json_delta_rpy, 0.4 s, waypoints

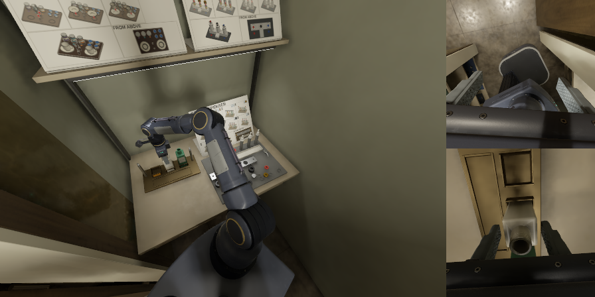R 620 -199 116, 0 0 -100, 94 -35 0, 59. L 169 386 390, 0 0 -100, 82 -57 0, 110. Base. Head -45 48. Camera 27 -56 778, 47 -47 -75, -71 -70 0

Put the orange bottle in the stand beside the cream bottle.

{"right": {"position": {"x": -4.1, "y": -5.5, "z": 53.9}, "rotation": {"roll": -0.1, "pitch": 0.0, "yaw": -0.9}, "grip": 0.66}, "left": {"position": {"x": 0.2, "y": 0.1, "z": -0.1}, "rotation": {"roll": 0.0, "pitch": -0.2, "yaw": -0.6}}, "base": {"forward": -0.2, "left": -0.1, "turn_left": 0.0}}
